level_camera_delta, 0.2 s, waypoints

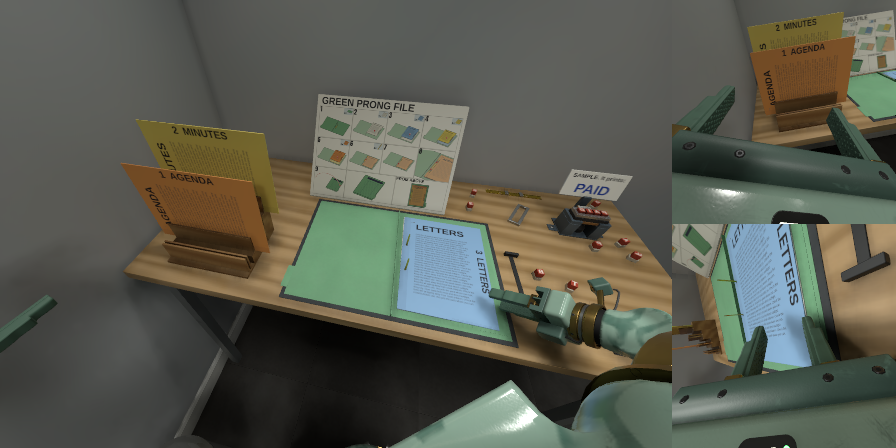R 348 505 267, -51 60 62, 67 72 -15, 43. L -453 313 189, 33 7 94, 88 35 -33, 110. Base. Head -22 46. Camera 546, 0 72 70, 100 0 0

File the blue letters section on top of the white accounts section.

R504500499499500497500 L499500501 B500500500
